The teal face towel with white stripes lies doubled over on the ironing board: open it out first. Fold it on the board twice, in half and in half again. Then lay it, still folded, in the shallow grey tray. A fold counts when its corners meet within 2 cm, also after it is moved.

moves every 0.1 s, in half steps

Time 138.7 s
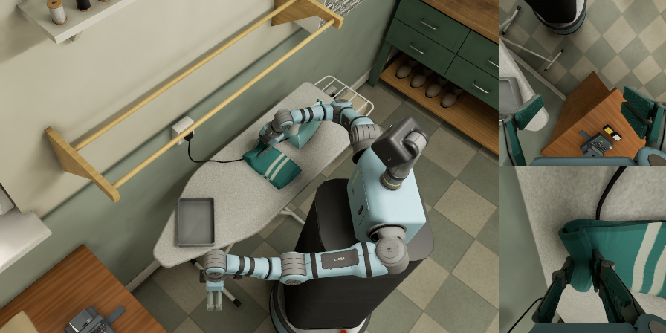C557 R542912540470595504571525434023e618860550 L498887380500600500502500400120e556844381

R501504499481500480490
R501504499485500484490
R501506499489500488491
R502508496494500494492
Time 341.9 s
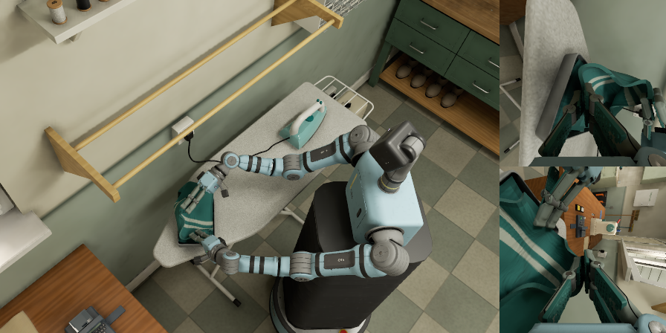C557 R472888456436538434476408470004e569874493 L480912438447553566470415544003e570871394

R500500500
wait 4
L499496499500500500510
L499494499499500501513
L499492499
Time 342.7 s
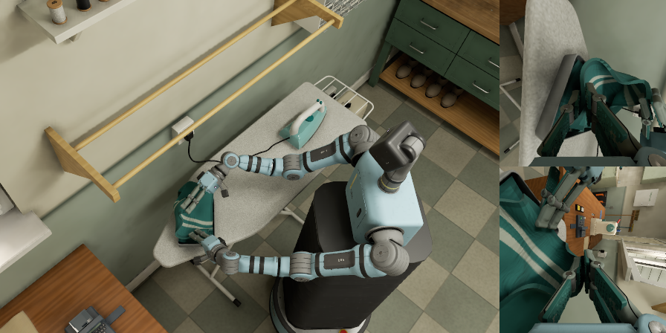C557 R472888456436538434476408470004e569874493 L480911438446553566470415544015e570871394

L499490499500500500503
L499492499
L500494497
L500494492
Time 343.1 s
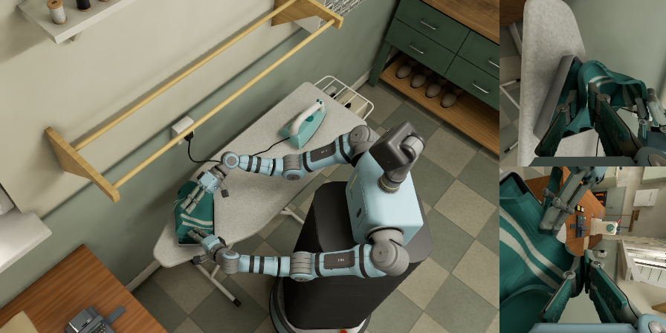C557 R472888456436538434476408470004e569874493 L480910438446553566470415544017e570871393

L500494486
L499494482
L501494477500500500503
L502494473
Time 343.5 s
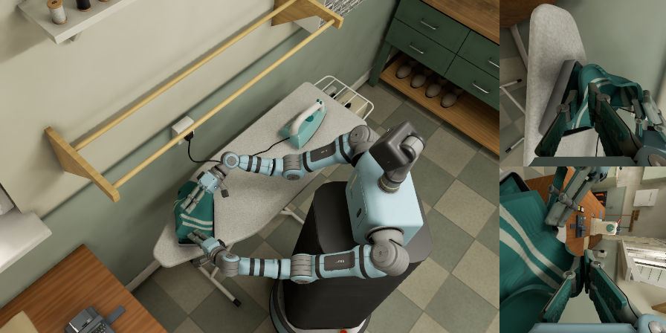C557 R472888456436538433476408470004e569874493 L480908434446553566470415544020e570872391

L505494468
L505490465
L505486462
L507482463
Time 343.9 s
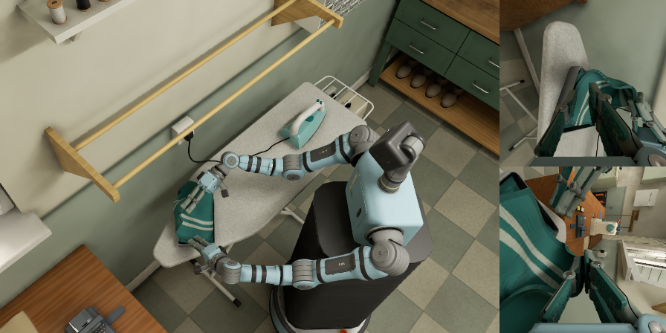C557 R472888456436538433476408470004e569874493 L481906427446553566470415544021e572874387

L508482465
L505488479
hold
L500498500
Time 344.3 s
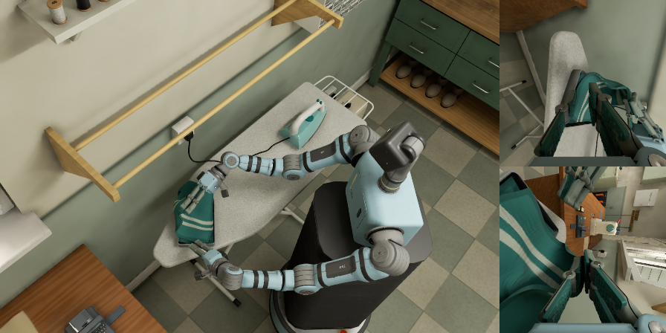C557 R472888455436538433476408470004e569874493 L482904422446553566470415544021e573875384

hold
hold
R505502487500496500500
R506506475500490500500 L500500500
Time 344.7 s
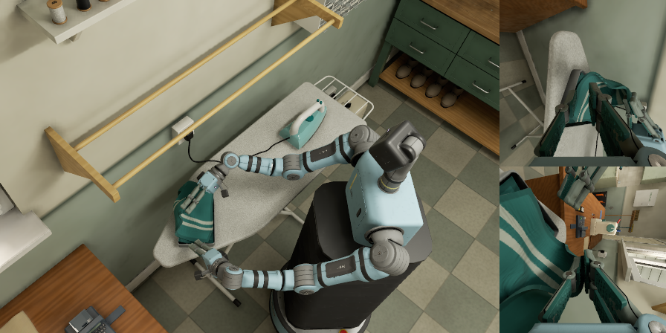C557 R472888455436538433476408470004e569874492 L482904422447553566470415544021e573875384

R509508469501488499500
R512508472500488497500
R516510476502486496500
R520512481503486497500
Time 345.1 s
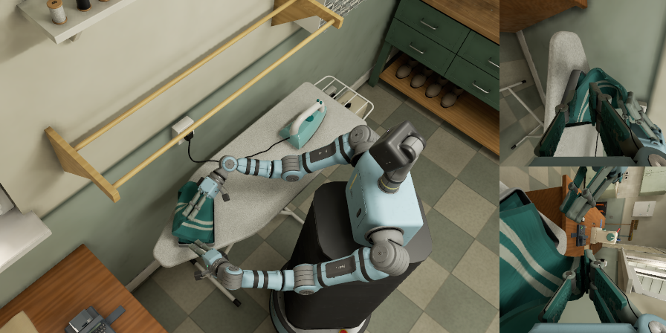C557 R475890449443539428478408468004e568872490 L482904422447553566470415544021e573875384

R524514482503486497500
R524516485503486497500
R524518485503486497500
R524518488503486497500
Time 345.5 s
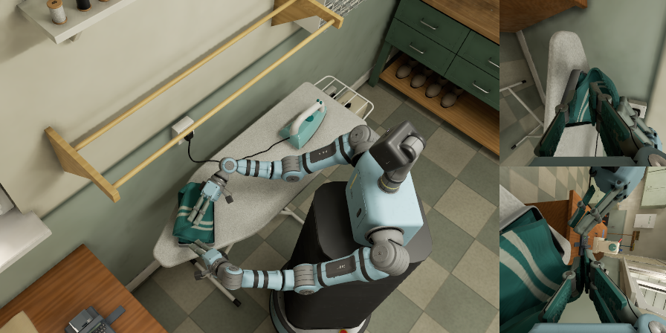C557 R480894446451542423480409464004e568873490 L482904422447553566470415544021e573875384

R524520488503486497500
R524522491503486497500
R523522492503486497500
R520522492503486497500
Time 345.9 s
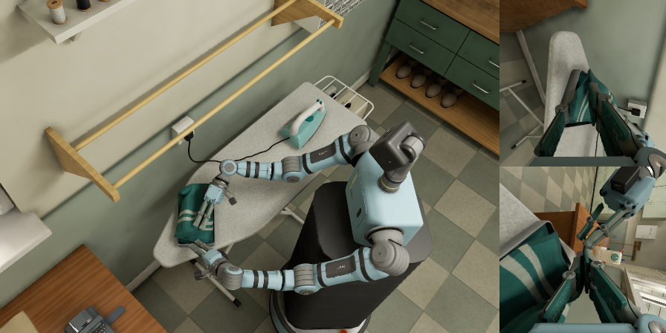C557 R484898443459544420482410460004e568873490 L482904422447553566470415544021e573875384

R519524493504486496500
R519526493504488496500
R517526495504488496500
R514526495504490496500
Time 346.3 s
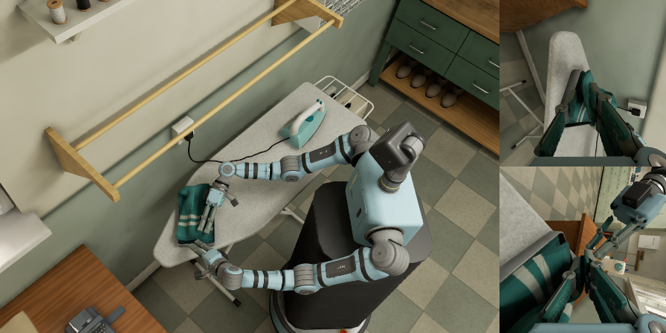C557 R488904442468547418483412456004e567871490 L482904422447553566470415544021e573875384

R509516497503494497500
R504506499
hold
hold
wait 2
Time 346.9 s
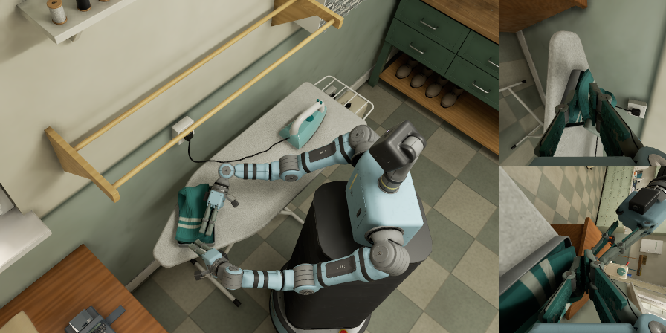C557 R489906442471548417483412455004e566870489 L482904422447553566470415544021e573875384

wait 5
R501502499503500500500
R501506499
R503510497506500500500
R504512496507500499500
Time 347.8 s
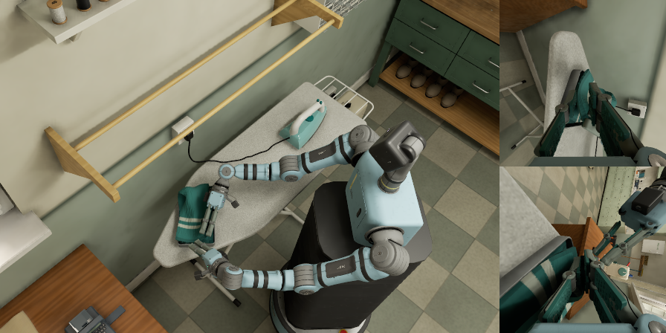C557 R490907441471550419484413453004e566871489 L482904422447553566470415544021e573875384

R506512497509500497500
R504512499507500496500
R503512497506500497500
R503510497506500497500
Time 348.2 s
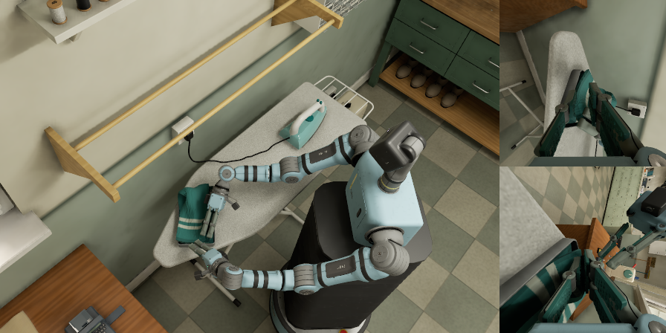C557 R490909441472554421482416449004e566871488 L482904422447553566470415544021e573875384

R503512497507500499500
R503512497507500499500
R503510497506500497500
R503506500
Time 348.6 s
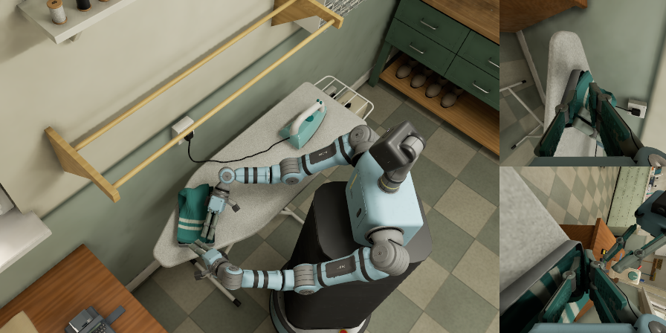C557 R491912440472558424481419445004e566871486 L482904422447553566470415544021e573875384

R501504504
R501504507
hold
hold
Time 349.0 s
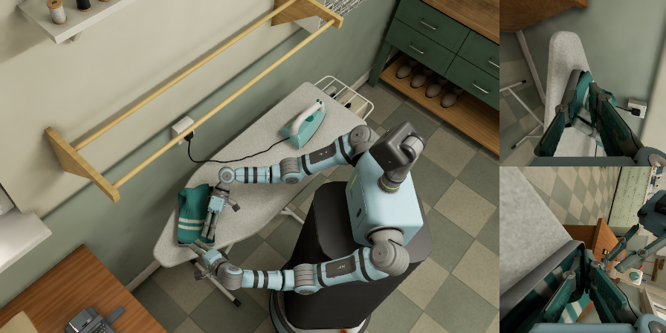C557 R491913441473559424480419445004e566871487 L482904422447553566470415544021e573875384

hold
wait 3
R501496499
R500490497
R500488497
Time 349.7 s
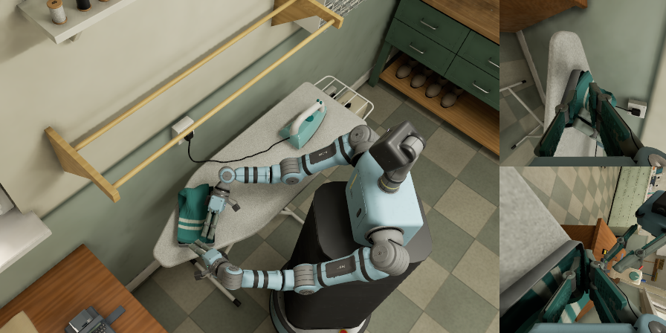C557 R491911441473559424480419445004e567871487 L482904422447553566470415544021e573875384

R500488497500498500505
R500490497
R500490497500500500508
R499490496
